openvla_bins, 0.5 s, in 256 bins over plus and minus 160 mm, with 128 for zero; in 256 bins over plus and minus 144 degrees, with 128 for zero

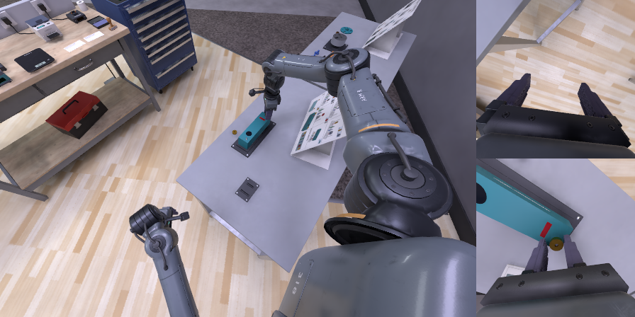R 151 -227 937, 1 47 88, -7 -88 47, 33. L -255 267 710, 3 44 90, 5 90 -44, 94. Base. Camera 813, 0 -47 -88

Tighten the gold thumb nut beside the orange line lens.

128 128 128 128 148 165 42 128 128 128 128 128 128 255 128 128 128
